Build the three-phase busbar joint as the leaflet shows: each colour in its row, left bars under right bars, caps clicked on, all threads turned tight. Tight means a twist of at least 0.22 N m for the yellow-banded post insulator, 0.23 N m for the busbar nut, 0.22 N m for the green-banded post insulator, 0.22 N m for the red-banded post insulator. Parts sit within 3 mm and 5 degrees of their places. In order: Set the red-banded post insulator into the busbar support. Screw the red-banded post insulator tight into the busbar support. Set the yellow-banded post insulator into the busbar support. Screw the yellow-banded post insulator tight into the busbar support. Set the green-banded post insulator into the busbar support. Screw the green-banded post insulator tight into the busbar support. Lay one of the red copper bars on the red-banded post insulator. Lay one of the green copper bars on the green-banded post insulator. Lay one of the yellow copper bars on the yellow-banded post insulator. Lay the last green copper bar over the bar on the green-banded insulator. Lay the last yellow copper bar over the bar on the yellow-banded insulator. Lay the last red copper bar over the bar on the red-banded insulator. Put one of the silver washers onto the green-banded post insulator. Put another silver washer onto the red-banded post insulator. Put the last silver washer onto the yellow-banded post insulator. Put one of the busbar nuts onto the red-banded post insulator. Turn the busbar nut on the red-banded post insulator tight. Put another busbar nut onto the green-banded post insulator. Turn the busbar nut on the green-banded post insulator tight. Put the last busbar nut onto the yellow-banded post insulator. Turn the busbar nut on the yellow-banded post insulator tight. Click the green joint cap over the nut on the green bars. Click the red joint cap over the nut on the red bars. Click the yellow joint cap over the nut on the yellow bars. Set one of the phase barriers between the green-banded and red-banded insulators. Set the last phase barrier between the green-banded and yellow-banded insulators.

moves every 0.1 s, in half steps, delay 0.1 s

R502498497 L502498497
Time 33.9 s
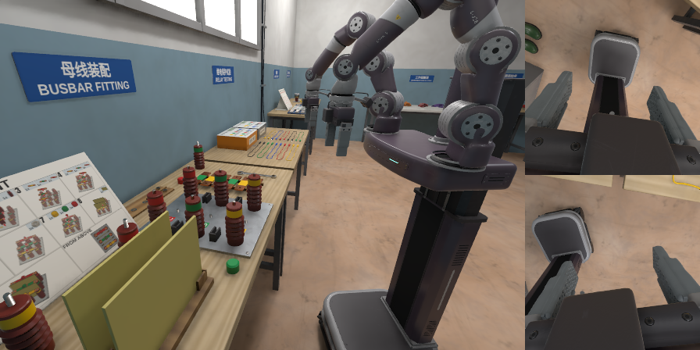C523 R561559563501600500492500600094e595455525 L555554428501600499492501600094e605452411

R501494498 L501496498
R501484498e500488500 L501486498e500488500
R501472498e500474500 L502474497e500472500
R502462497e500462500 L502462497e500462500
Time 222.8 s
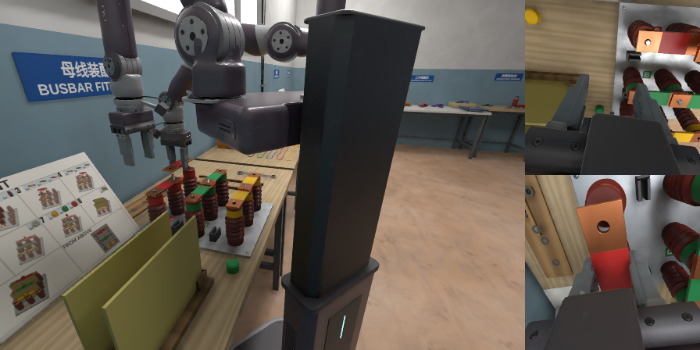C523 R423579460500600500597500476040e475476449 L417555404500600500537500593056e430429399

R503498500
R505506504
R507516507501502498500
R507520507
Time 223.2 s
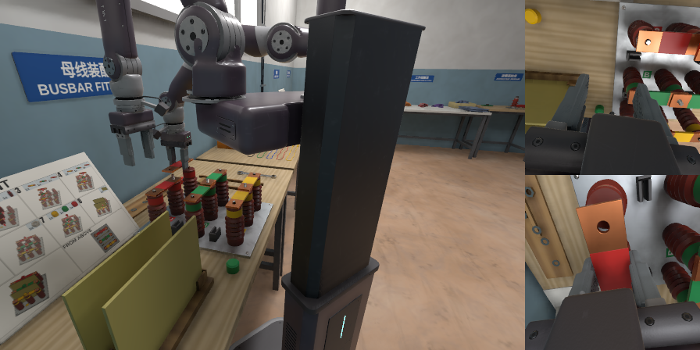C523 R423580461500600500597500476040e474477449 L416555404500600500537500593056e430429399

R504520505
R504518501
R504516501
R504520501
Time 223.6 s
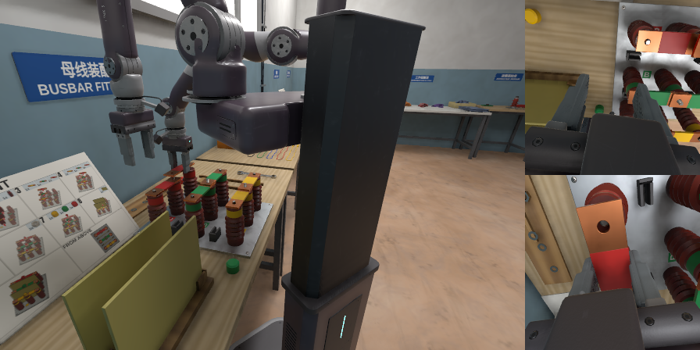C523 R423585462500600500597500476040e474481450 L417555404499600500537500593056e430429399

R506524499
R506526499
hold
R506526499500500497500
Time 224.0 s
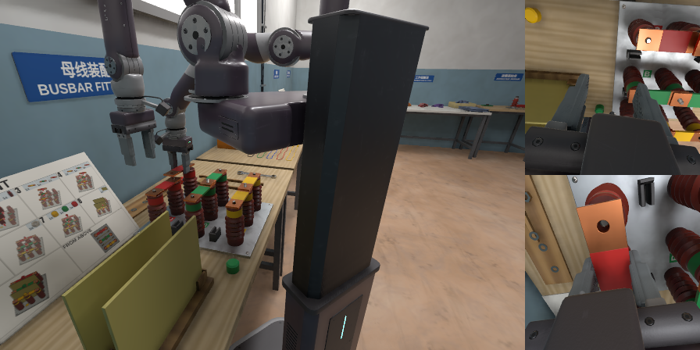C523 R423585462500600501597501475040e474483450 L417555404499600500537500593056e430429400

hold
hold
R506514499
R506502499
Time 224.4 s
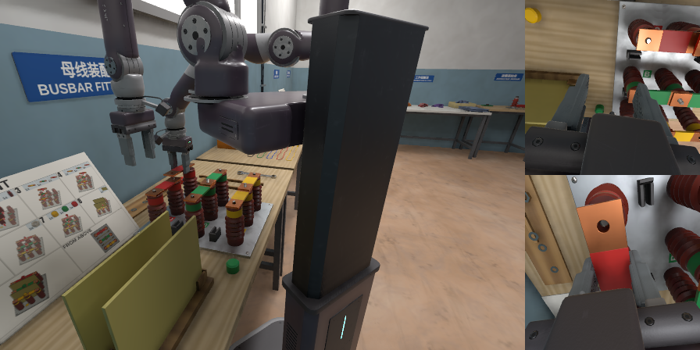C523 R423585462500600501597500475040e474483450 L417555404499600500537500593056e430429400

R506488499
R506476499
R506466499
R506468499
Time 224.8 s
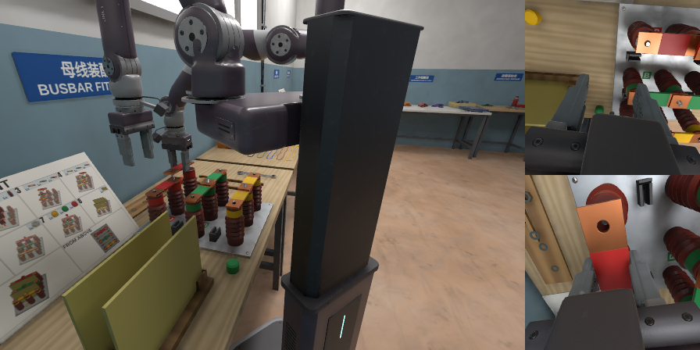C523 R423582462501600500597499476040e474480450 L416555404500600500537500593056e430429399

R504480498
hold
R500496500
hold
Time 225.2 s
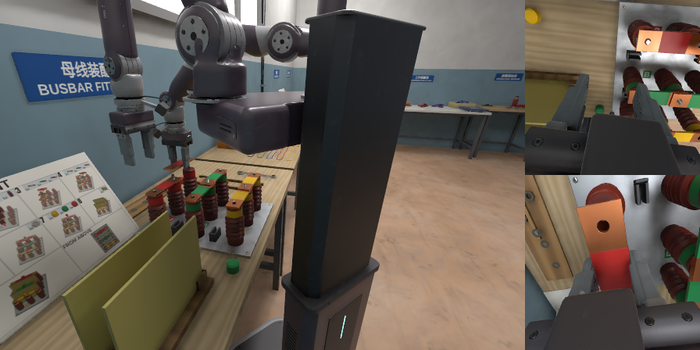C523 R424579462501600500597499475040e475477450 L417555404499600500537500593056e430429399

R504498501
R504510501
R504522501
R504526501502500501500
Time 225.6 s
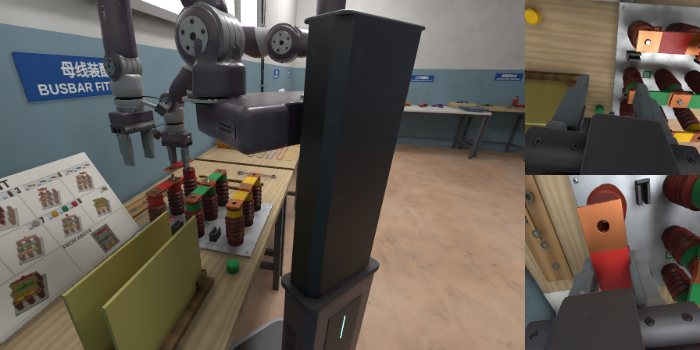C523 R424581462501600500597499475040e475478450 L417555404500600500537500593056e430429399

R503524502
R503522500
R503518500
R503510500
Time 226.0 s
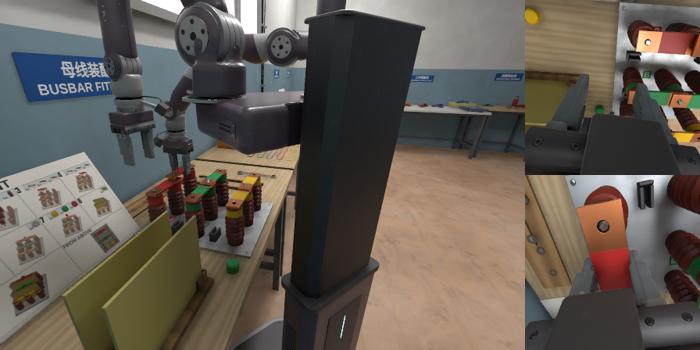C523 R424587462501600501597499475040e474483450 L417555404500600500537500593056e430429399

hold
hold
R504500498499500502510
hold
R504500498498500499500
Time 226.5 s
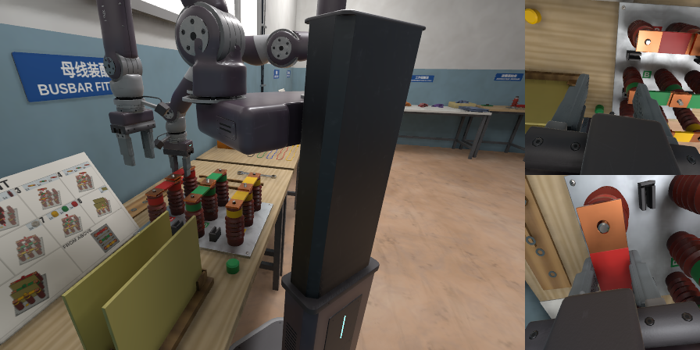C523 R424588462500600502597500475040e474485450 L417555404500600500537500593056e430429399

hold
hold
hold
hold
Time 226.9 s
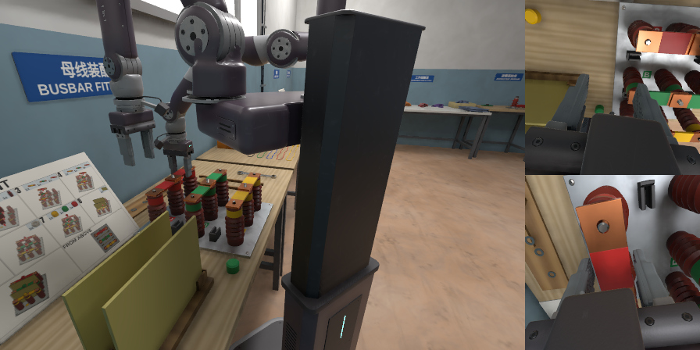C523 R424588462501600501597499475050e474485450 L416555404500600500537500593056e430429399

hold
R504482501 L492514511
R509464501 L477534528
R529454508 L460560548500502500500
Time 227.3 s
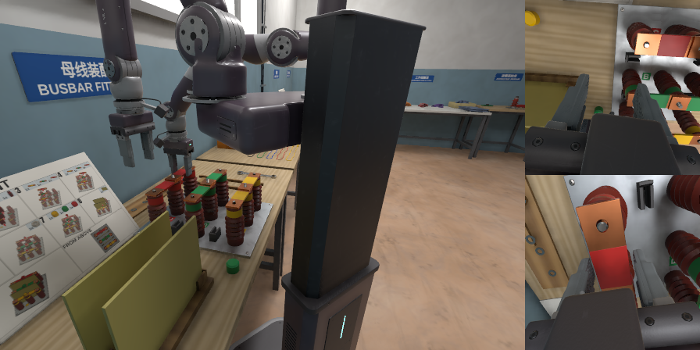C523 R424586462501600501597500475050e474484450 L415558406500600500537500593056e429430400

R558454515 L447578563500506500488
R590454523500496500500 L440590573502506501500
R612458529500494500500 L438592576500506503489
R625462531501494498500 L439594577500508503500
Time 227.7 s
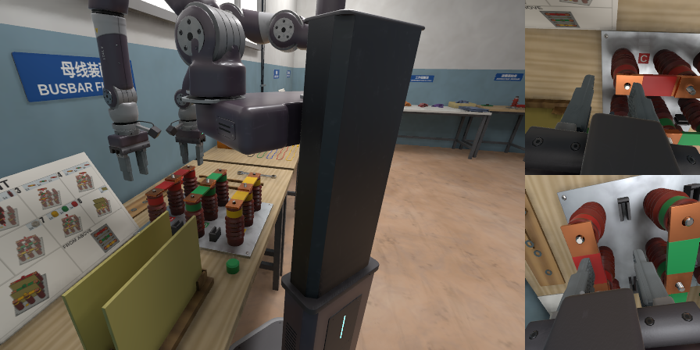C523 R438577466500600501597501477050e477466453 L403576419501600499540500592034e419447411

R630466532500494497500 L437594578502508501492
R629472534500492497500 L435594576503508502500
R629476534500490497500 L435594576503508502500
R627476532500490497500 L437590573502508504500
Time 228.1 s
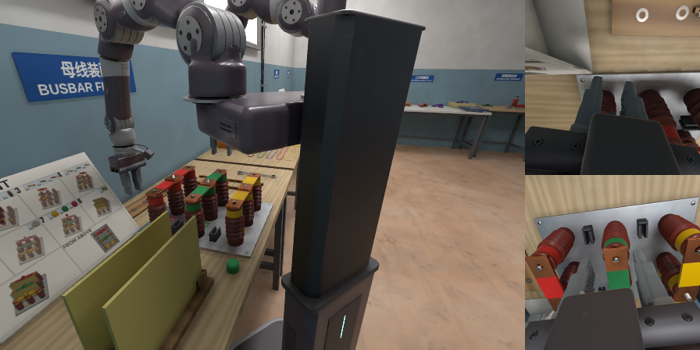C523 R464570473499600501598501482050e487450461 L388597435501600499546501589026e412471421

R627478532501492498500 L442582569502506504500
R622480529501492498500e547468551 L458562551e502572511
R612482526500492497500e553476546 L474538533e505576504
R611480528498492499500 L484522518502502501500e514556495
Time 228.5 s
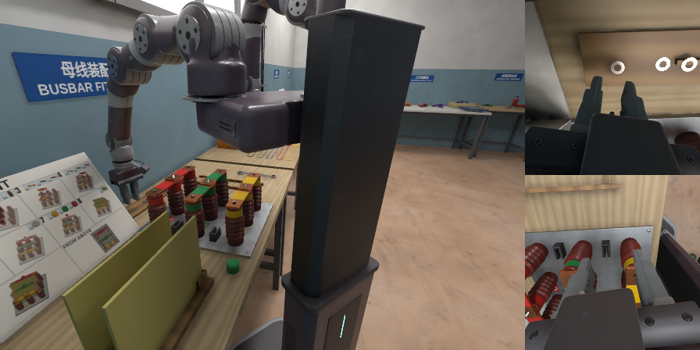C523 R490566480499600501599501489050e498441471 L378612448500600499548501587026e411496426

R619480529498492499500
R627478532500492497500
R627478535501492498500
R625478536501492498500
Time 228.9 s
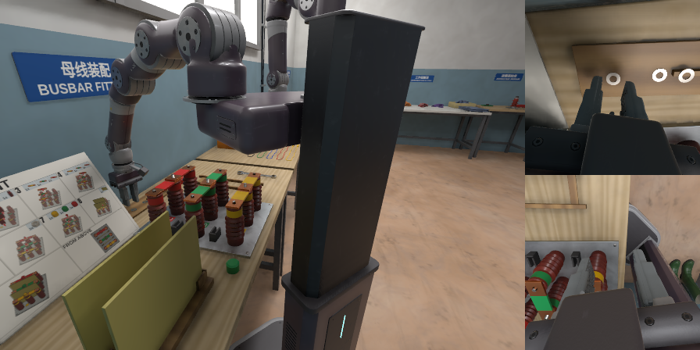C523 R515562486499600499600501495050e515436481 L376615450500600500549500587026e413503425

R626478534500492497500
R621480533500492497500
R614480533
R595482529501498498500e584486489
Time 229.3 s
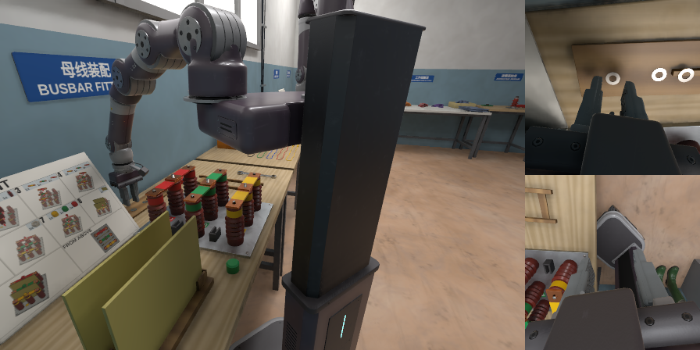C523 R541559492498600499600502500050e540432488 L376615450500600500549500587026e413503425

R568484522e557488487
R544488514
R520494507
hold
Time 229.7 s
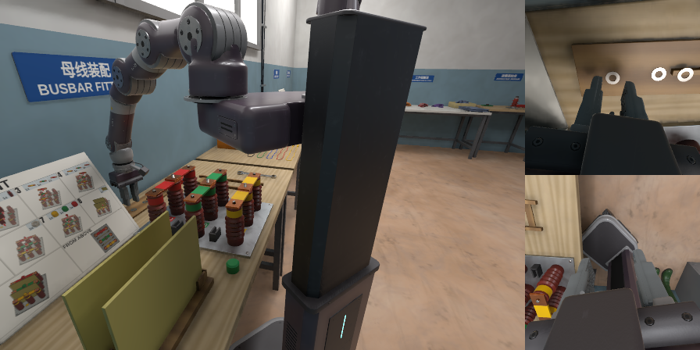C523 R554556496499600500600501501050e554430488 L376614450500600500549500587026e413502425

hold
R501498498
hold
hold
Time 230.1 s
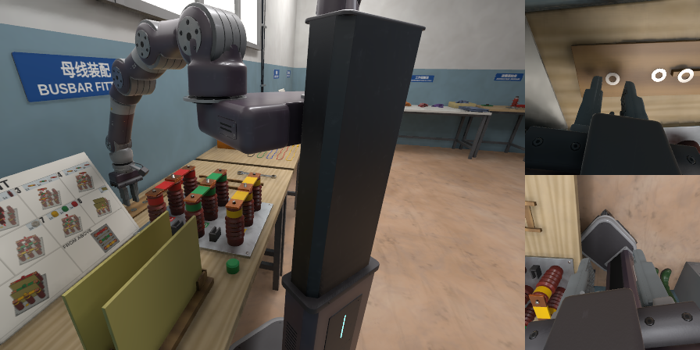C523 R554556497500600500600500501050e554430488 L376615450500600500549500587026e413503425

L503498500
L503498500
hold
hold
L502510497
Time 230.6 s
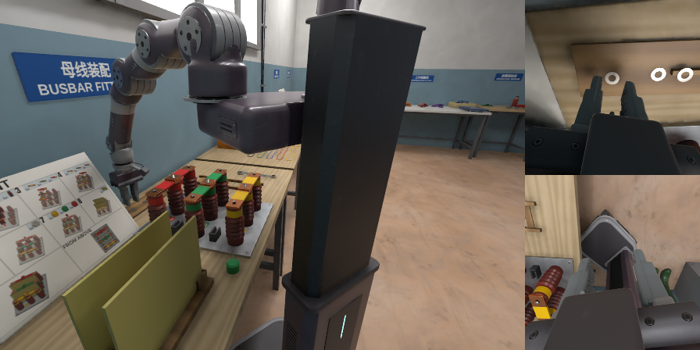C523 R554556497500600500600500501050e554430488 L376614450499600500549500587026e413502425

L502524497500498500500
L502528497
L504526498
L501520498
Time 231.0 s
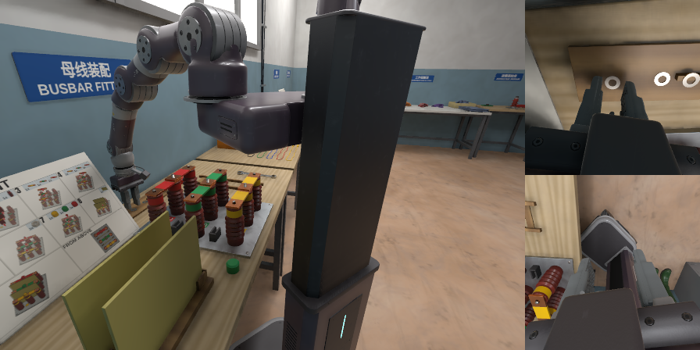C523 R554556497500600500600500501050e554430488 L376619449500600500548501587026e414508425

L501514498
L501508498
hold
L501500498500500500490
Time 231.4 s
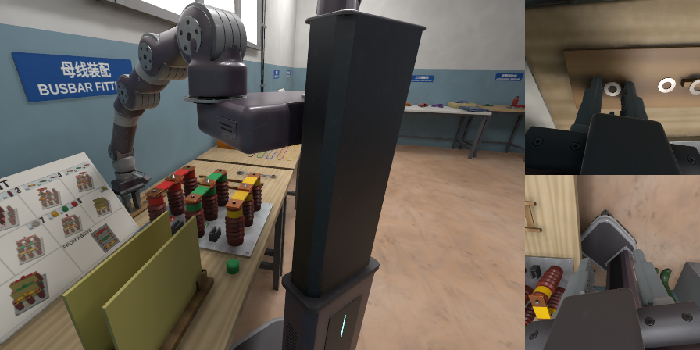C523 R554556496500600500600500501050e554430488 L376622449500600500548500587026e415512424

hold
hold
L501502498502500501496
hold
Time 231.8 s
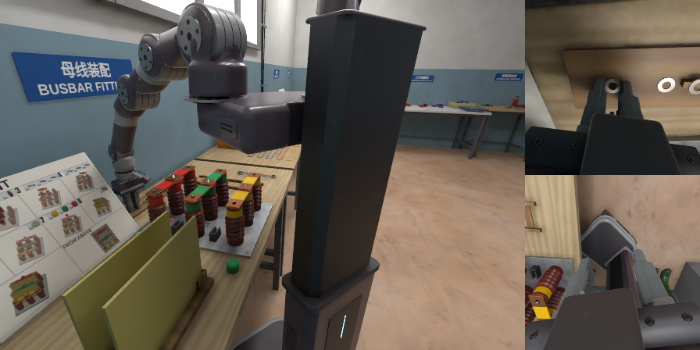C523 R554556497500600500600500501050e554430488 L376622450500600500549500587018e415512424

hold
hold
hold
L502480497500500500500
L504454498
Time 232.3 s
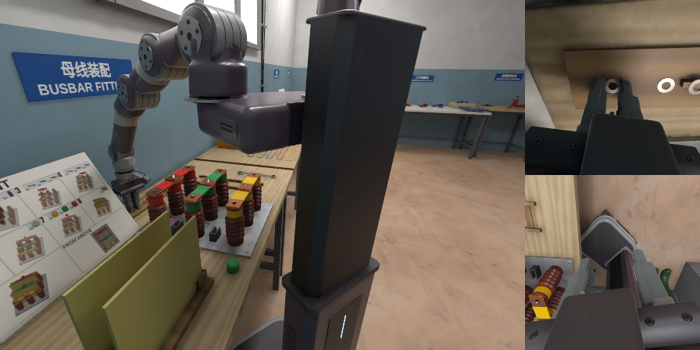C523 R554556497500600500600500501050e554430488 L376622450499600500549500587018e415512424

L507418497
L518390496
L535376493
L551376490
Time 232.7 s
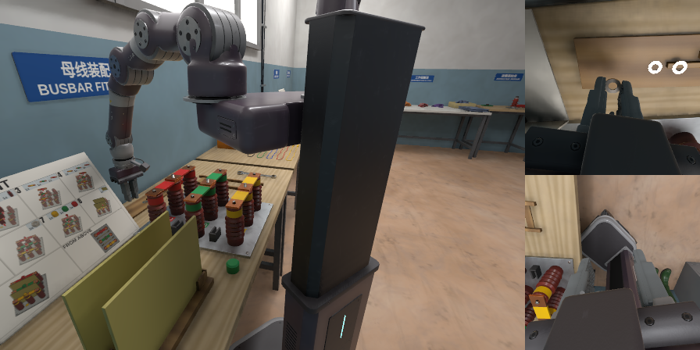C523 R554556497500600500600500501050e554430488 L378607449498600501549500587018e412492426

L572392485
L593408483
L613432480
L624456478
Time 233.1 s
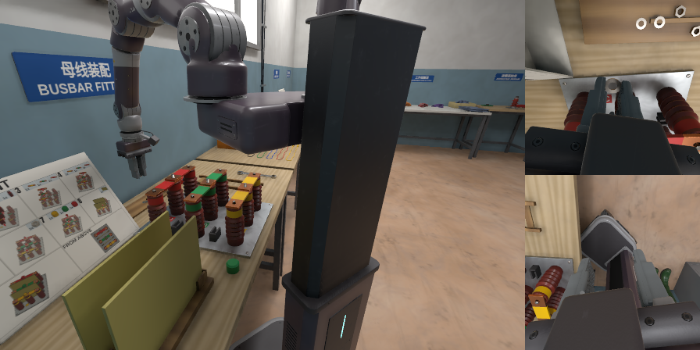C523 R554556496500600500600500501050e554430488 L392584447498600501548500587018e419464427

L631476476
L634490475
L634498475500500497500
L635502477e583492515
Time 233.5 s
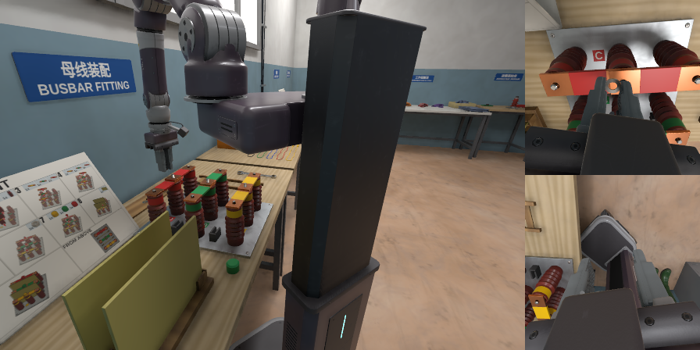C523 R554556497500600500600500501050e554430488 L419578444498600500548501587018e432452431

L627504478
L615506477
L583508484
L551510490
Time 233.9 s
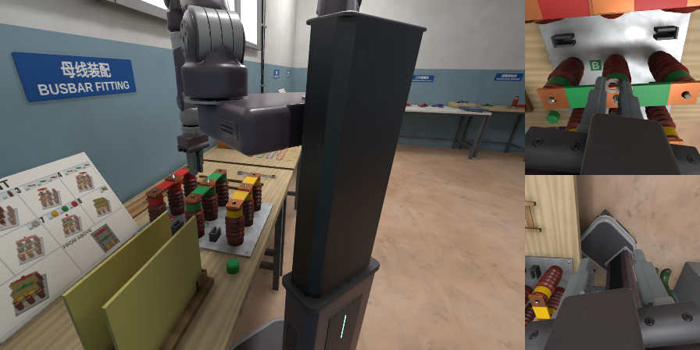C523 R554556496500600500600500501050e554430488 L446579440499600500548501587018e449451436

L524506495
L505502496e524508443
Le518506441
Le518506441
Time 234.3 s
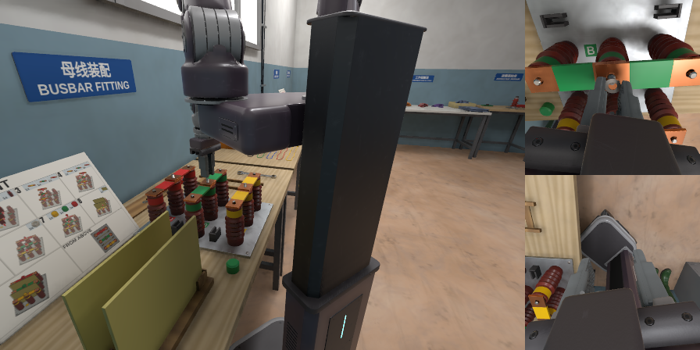C523 R554556497500600500600500501050e554430488 L453580439499600500549500587018e454453437

hold
hold
L505512496500500497500
L506524495
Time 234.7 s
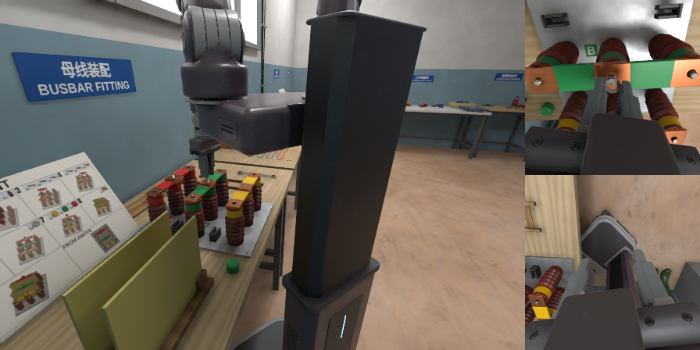C523 R554556497500600500600500501050e554430488 L453580439499600500549500587018e454453437

L504526495
L501522496
L500512497
hold
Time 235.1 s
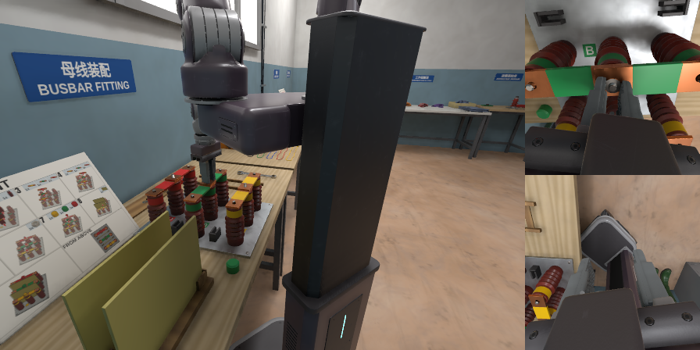C523 R554556497500600500600500501050e554430488 L453585438501600499549500587018e454458439

hold
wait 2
L498500499
hold
hold
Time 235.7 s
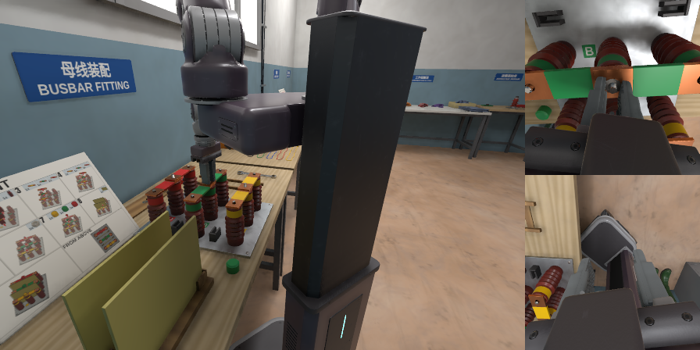C523 R554556497500600500600500501050e554430488 L453586438501600500549500587018e453459439

L500500497500500500510
L500500497500500500509
hold
hold
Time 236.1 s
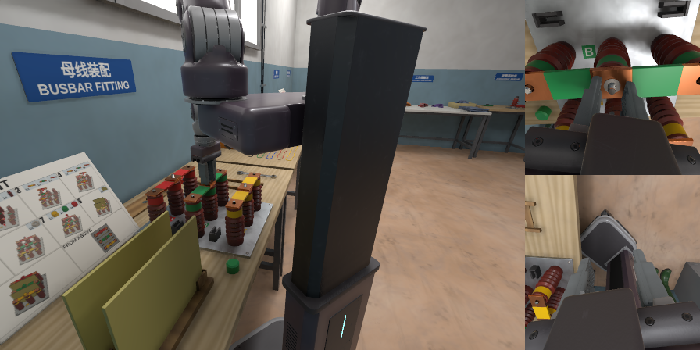C523 R554556497500600500600500501050e554430488 L453586439501600499548500587027e453459439

hold
hold
L500480497
L500460497
L501452496
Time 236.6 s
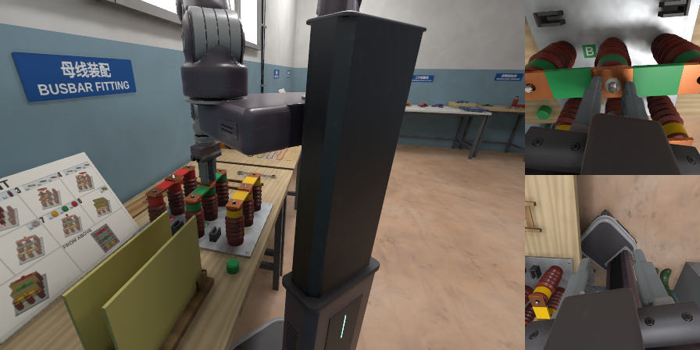C523 R554556497500600500600500501050e554430488 L453584439501600499549500587027e454457438

L501458496
L500474497
hold
hold
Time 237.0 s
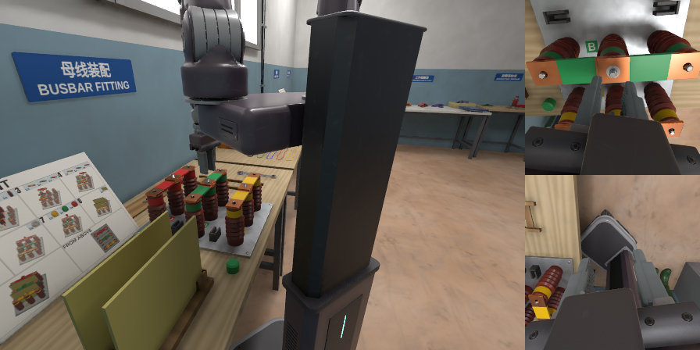C523 R554556496500600500600500501050e554430488 L453576438500600500548500587027e455449435

hold
B501499501
B507495507
B520488517
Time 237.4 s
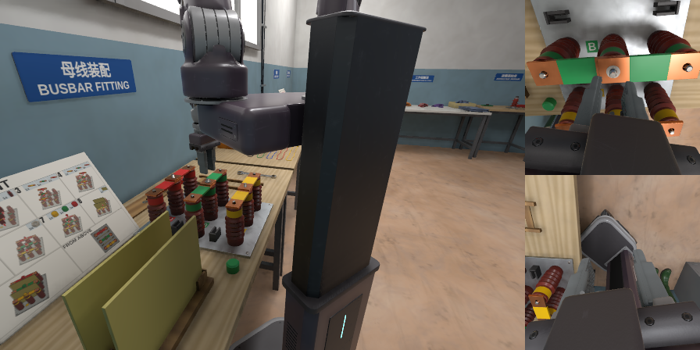C523 R554556497500600500600500501050e554430488 L453576438501600499548500588027e455449435

B533481528
B542476536
B547473540
B547473539
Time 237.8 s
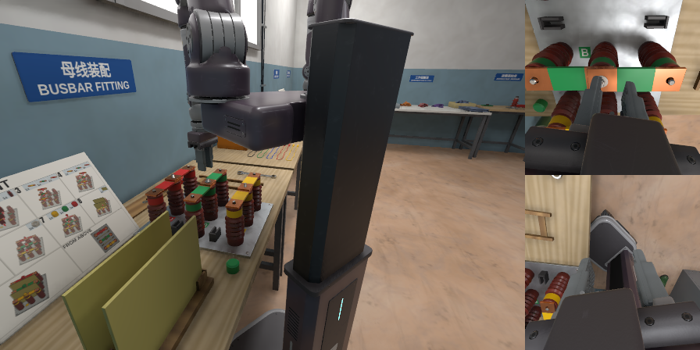C523 R545556512500600500600500508050e545430505 L449576446500600500542500591027e451449444

B540477534
B529483525
B515491513
hold
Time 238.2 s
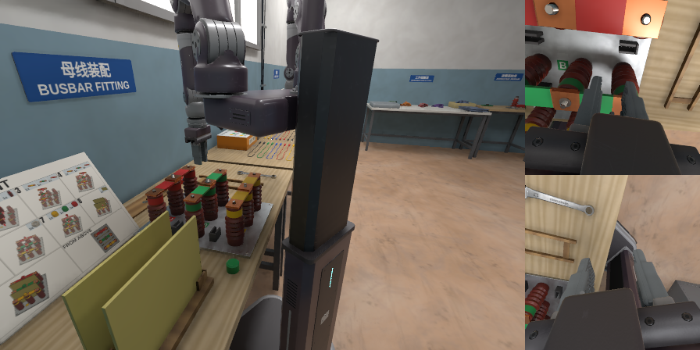C523 R531557537500600499598500518050e533430526 L442577461501600499532501595027e444449456

hold
hold
hold
hold
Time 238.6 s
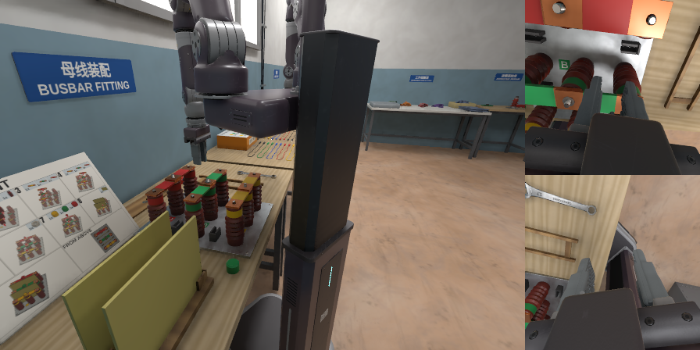C523 R531556535500600500598500519050e532430527 L442576459501600500532500595027e444449457

hold
hold
hold
hold
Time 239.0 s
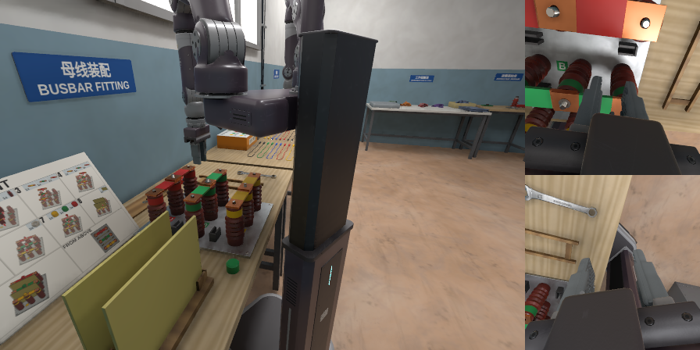C523 R530557537500600500598500519050e532430528 L441576461501600499532500595027e444449457

L498498496
L477502501500502500500
L452506505500508500500e462506498
L419510506500524500500e434512499
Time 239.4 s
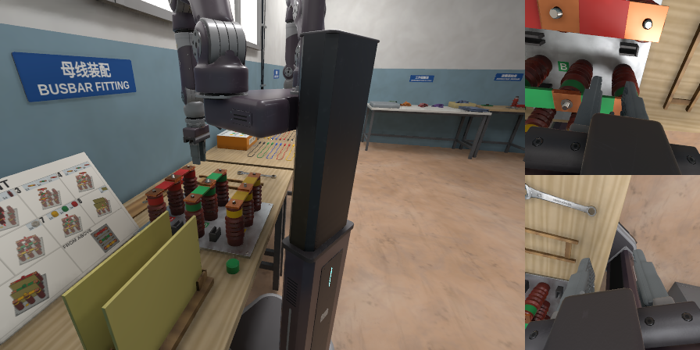C523 R531556536500600500598500519050e532430528 L440576460501600500532500595027e442449457

L393514509500542500500e420518492
L375522509500558503500e422530481
L369530511500570503500e431542472
L367538513500574500500
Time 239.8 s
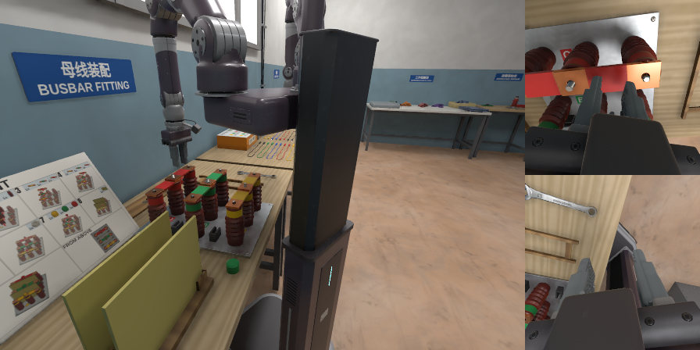C523 R530556536500600500598500519050e532430528 L419580462500600499558500582027e426454456

L375548513502576501500
L385566509500576503500
L397582510500574503500
L423594508502564504500
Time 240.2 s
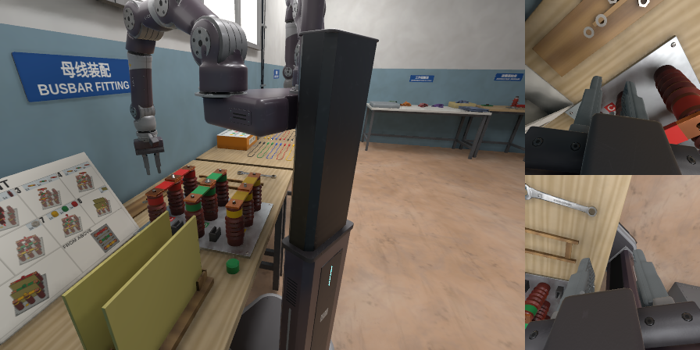C523 R530556536500600500598500519050e532430527 L392592464501600500592499539027e413469450

L450596504502548504500
L476580500502530504500
L493556500502514504500
L500528500
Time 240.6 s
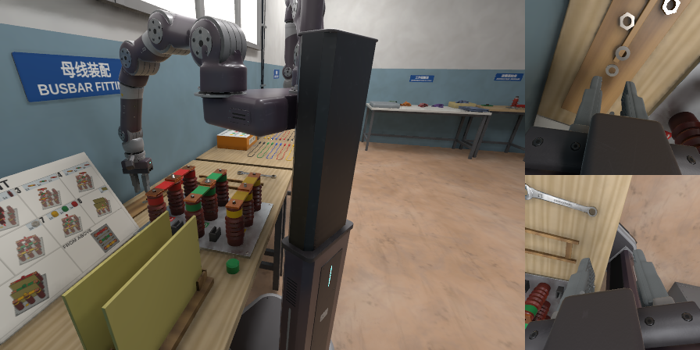C523 R530556536500600500598500519050e532430527 L380611465501600500600499503027e408492448

hold
hold
hold
hold
